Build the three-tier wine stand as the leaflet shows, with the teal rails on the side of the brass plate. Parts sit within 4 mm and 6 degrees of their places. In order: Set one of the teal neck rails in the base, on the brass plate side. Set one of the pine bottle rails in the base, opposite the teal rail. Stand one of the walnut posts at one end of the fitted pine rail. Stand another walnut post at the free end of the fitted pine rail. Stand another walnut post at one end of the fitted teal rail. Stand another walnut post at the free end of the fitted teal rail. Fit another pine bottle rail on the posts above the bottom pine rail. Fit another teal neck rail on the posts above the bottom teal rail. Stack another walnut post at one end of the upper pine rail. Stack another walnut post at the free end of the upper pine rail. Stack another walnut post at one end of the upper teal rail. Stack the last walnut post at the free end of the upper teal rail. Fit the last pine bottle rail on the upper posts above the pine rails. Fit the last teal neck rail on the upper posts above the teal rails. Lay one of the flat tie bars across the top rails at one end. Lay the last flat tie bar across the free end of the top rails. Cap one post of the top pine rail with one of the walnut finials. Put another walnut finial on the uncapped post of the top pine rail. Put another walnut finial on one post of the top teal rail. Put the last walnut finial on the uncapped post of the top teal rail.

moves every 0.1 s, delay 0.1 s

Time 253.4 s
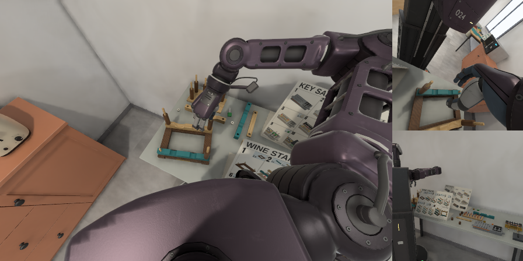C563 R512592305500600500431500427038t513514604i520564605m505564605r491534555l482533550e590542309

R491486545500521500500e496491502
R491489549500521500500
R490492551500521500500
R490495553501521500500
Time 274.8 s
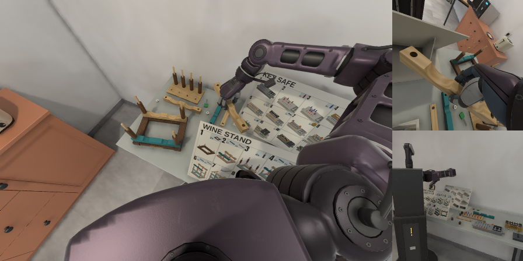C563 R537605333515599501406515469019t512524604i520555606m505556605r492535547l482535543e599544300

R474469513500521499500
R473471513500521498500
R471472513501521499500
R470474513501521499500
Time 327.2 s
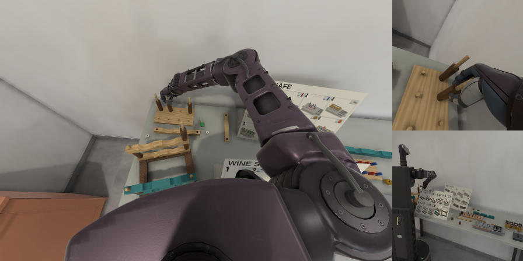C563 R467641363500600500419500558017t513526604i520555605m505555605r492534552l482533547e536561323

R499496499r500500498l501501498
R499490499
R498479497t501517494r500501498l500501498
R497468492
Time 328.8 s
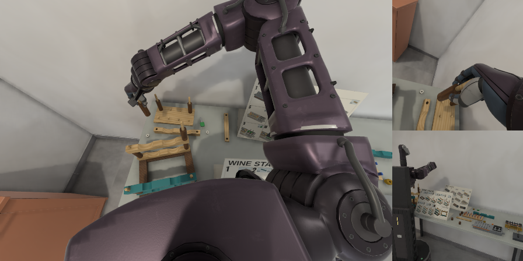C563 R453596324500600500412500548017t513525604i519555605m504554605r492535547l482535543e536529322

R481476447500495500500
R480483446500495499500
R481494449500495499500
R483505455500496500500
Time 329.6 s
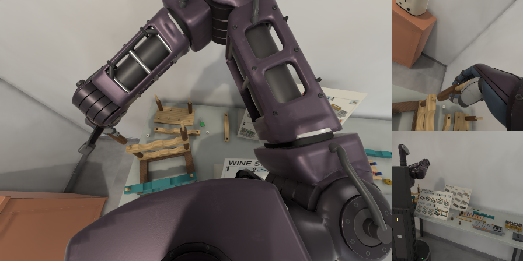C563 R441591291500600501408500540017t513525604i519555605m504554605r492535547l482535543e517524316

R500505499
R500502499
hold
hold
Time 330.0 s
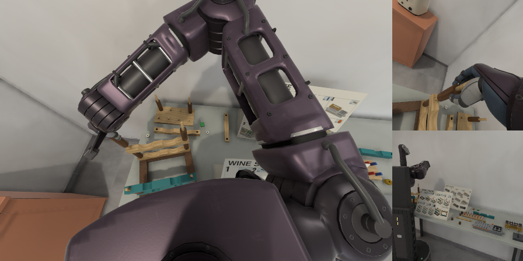C563 R441594291500600500408500539017t512525604i519555605m504554605r492536547l482535543e517529317

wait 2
R500505499501500501500
R500511499501500502500
R500513499
R500509499e501515504
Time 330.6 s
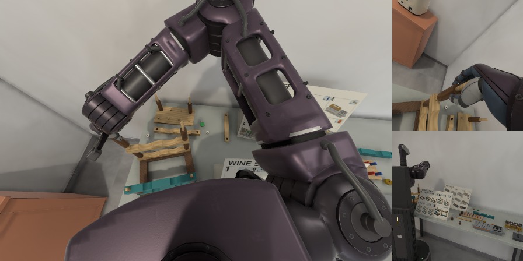C563 R441596291499600500408499539017t512525604i519555605m504554605r492536547l482535543e517530318

R500506499e500516503
R500505499e501515503
R500505500e501511502
R500505499e500507501
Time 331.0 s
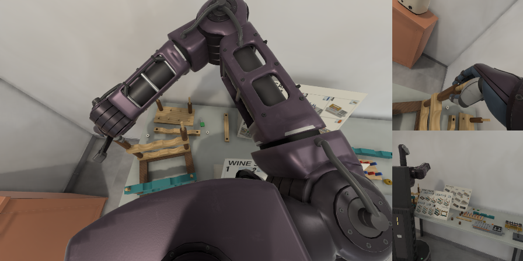C563 R441599290498600500408498539017t512525604i519555605m504554605r492536547l482535543e517536319

R499504499
R499503499
R500502499
hold
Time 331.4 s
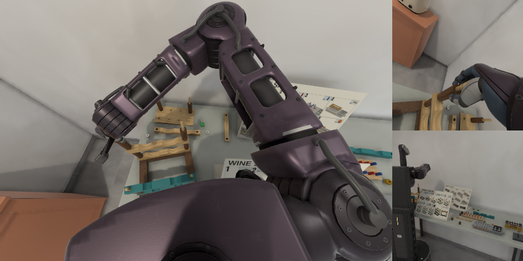C563 R441601291498600500408498539017t512525604i519555605m504554605r492536547l482535543e517538319

hold
hold
R499505499
R499509499
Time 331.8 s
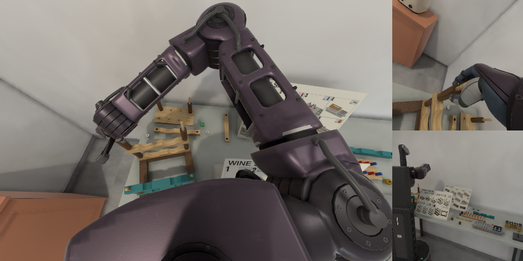C563 R441601290498600500408498539017t512525604i519555605m504554605r492536547l482535543e517538319

R500510499
R500506500t501513496i499493498m500494498
Rt500504499i500498499m500498499
Rt500499500i500501500m500501500
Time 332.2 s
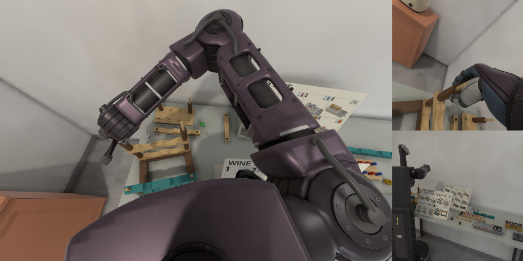C563 R441604291498600500408498539017t512525604i519555605m504554605r492536547l482535543e516541319

Rt500497500i500503500m500503500
Rt500495500i500505500m500505500
Rt501490500i500509500m500509500r500498502l500499503
Rt501492500i500506500m501507500r500498503
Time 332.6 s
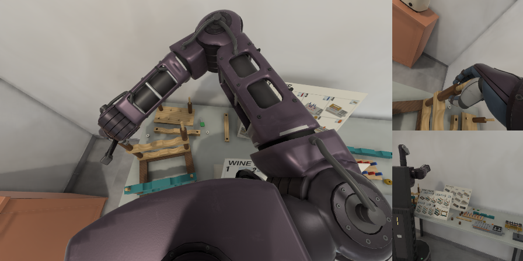C563 R441604291498600500408498539026t511521604i520559605m504559605r492536547l482535543e517541319

Rr500498506l501498505
Rt500499500l500500503
Rl500500502
Rr500500502l500500501
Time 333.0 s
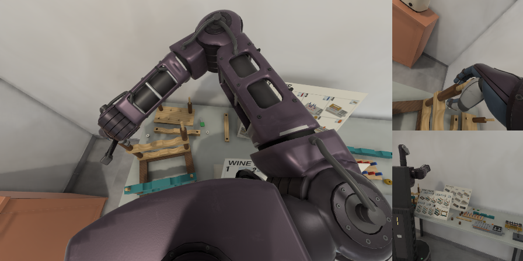C563 R441604291498600500408498539037t512514604i520564605m505564605r492534553l482534548e517541319

Rr500500502l501499502
hold
Rl500500501
Rl500500501
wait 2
R500494499
R500486499
R499473499
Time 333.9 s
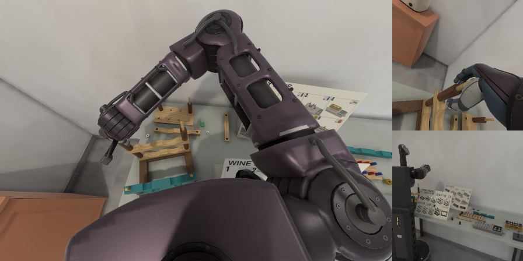C563 R441604291498600500408498539037t512514604i520564605m505564605r492534555l482533550e517540319

R500463500
R503456507e513467497
R508455515e522468499
R516463528e533475502
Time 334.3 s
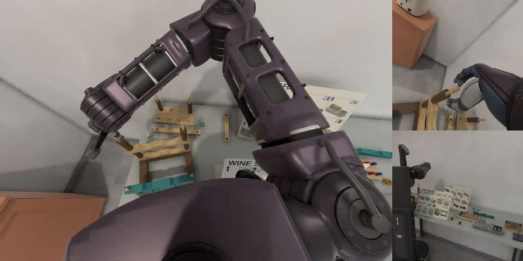C563 R441591292498600501408498539037t512514604i520564605m505564605r492534555l482533550e519531319

R524474539
R530487545
R533498545500499499500
R534507544
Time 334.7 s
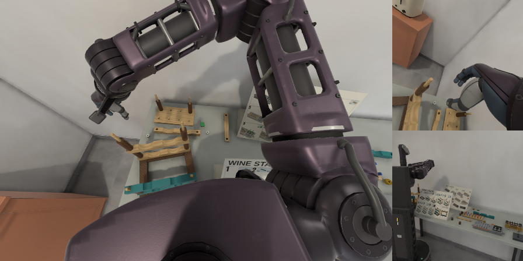C563 R449580305498600500408498539037t512514604i520564605m505564605r492534555l482533550e534525321

R535512543500498499500
R535516542
R535519541e538515499
R534521539500499499500
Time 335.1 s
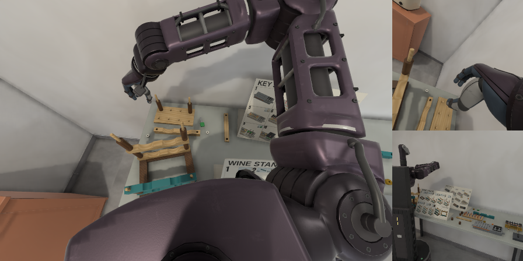C563 R463584322499600500407499537037t512514604i520564605m505564605r492534555l482533550e551531322

R533524538
R533526537500499499500
R532528536
R532531535
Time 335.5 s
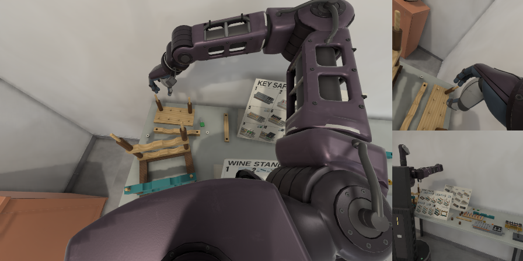C563 R475593337500600500407500536037t512514604i520564605m505564605r492534555l482533550e563538321

R531533534
R530535533
R528536531e510520497
R523535526
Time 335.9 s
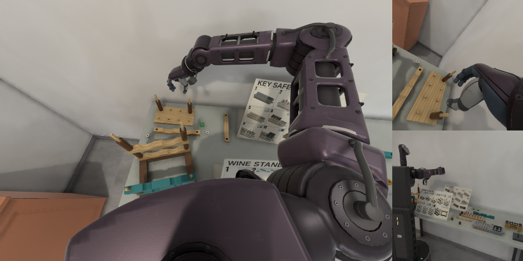C563 R488606351500600499407500536037t512514604i520564605m505564605r492534555l482533550e570547320

R518533520
R511527511
R505521505
R501513501
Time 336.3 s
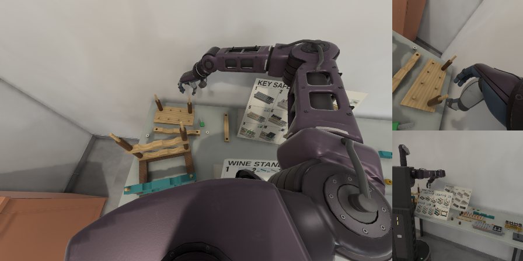C563 R495618359500600499407500536037t512514604i520564605m505564605r492534555l482533550e571554319

R499508499
R499503499
hold
hold
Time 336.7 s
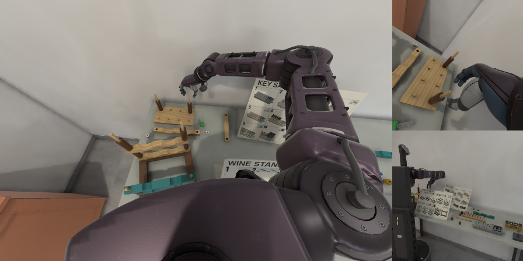C563 R496622360500600500407500536037t512514604i520564605m505564605r492534555l482533550e570556319

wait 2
R499506499500499500500
R498513498
R498523498
R499527499
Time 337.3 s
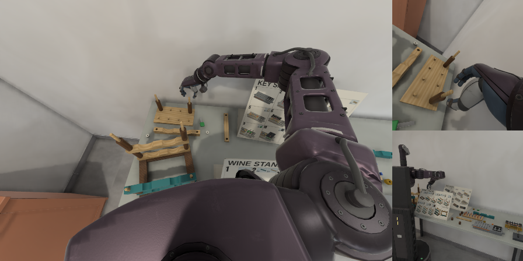C563 R496625360500600500406500535037t512514604i520564605m505564605r492534555l482533550e570558319

R500529499t501506500i500497500m500497500l500500499
R500527499t500503500e493513500
R499523499t501506500
R499517499501500499500t500503500i500496500m500496500
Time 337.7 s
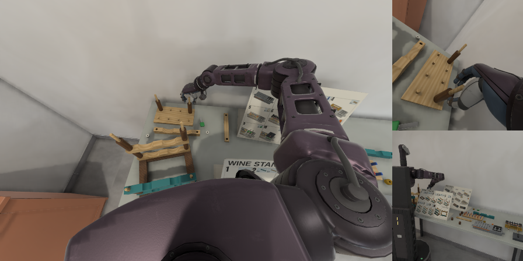C563 R496635360500600499406500535032t513518604i520562605m505562605r492534555l482533550e567564319

R499511499t500502500m500497500l500500501
R500506499t500505499i500497499m500497499r500500499l501500500
R500503499t500503500i500496500m500496500r499500500l500500501
hold
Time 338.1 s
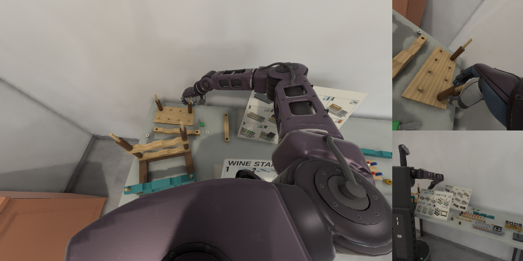C563 R496641360501600500406501535024t513521604i520558605m505559605r492534555l482533550e566567319

Rt500502501i500497501m500496501
R499499499t500499500m500498500
Rt500507498i500497499m500498499r500500499l500500499
Rt501515495i499494497m500495497r501500497l501500498
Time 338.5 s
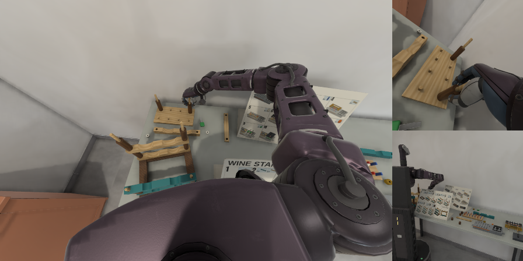C563 R496641360501600500406500535020t513522605i520555606m505555606r491534555l482533550e566567319

Rt502519494i499493497m500493497
Ri499492498m500492497l501500498
Ri499491498m500491497r500500498l501500498
Rr500500498
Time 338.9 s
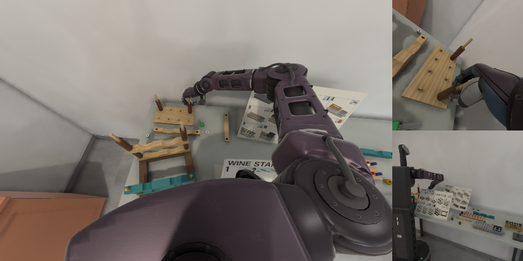C563 R496641360501600500406501535017t513525604i520555605m505555605r492533553l483533548e566567319

Rr500500498l500500498
R499496499r500500498l500500498
R499489499
R500480497500498500500r500500498l500500498
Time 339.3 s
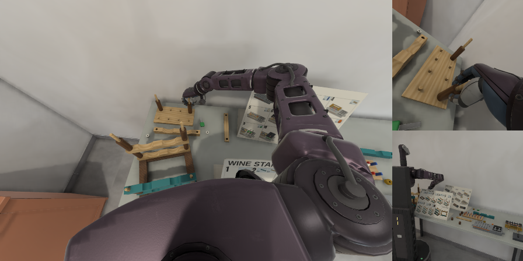C563 R495641360501600500406500535017t513525604i520554605m506555605r492533550l483533546e566567319

R501470494500495500500
R502465488500489500500
R503464483500484500500r499501499l500501499
R504466478500480500500
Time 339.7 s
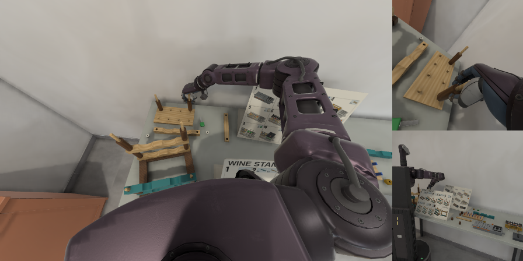C563 R496631358501600500404500529017t513525604i520554605m506555605r492533549l482533544e569562319

R504468477500479500500
R504470476499479500500e512488496
R504470476499479500500r500501499l500501499e508487498
R504471476499479500500
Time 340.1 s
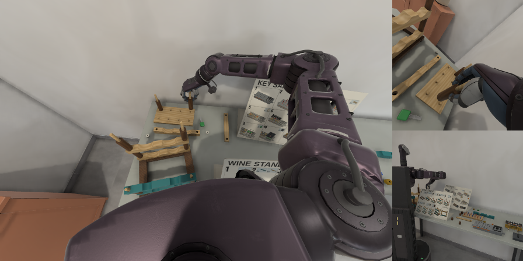C563 R498619350500600501400500503017t513525604i520554605m506555605r491534548l482534543e575557317

R504471475500479500500
R504472474499479499500
R503471473499478499500
R503472472499479500500
